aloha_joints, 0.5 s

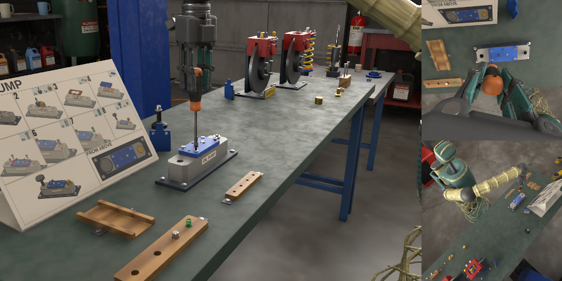R joints 124 2 72 79 127 81 99, 711 238 244, 1 2 -100, -50 -86 -2, 31. Torso joints 469. Camera 326 1094 453, 35 -87 -36, -93 -38 0
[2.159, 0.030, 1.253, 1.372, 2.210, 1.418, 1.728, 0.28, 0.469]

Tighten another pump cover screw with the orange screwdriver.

[2.219, 0.006, 1.175, 1.366, 2.290, 1.388, 2.168, 0.20, 0.468]
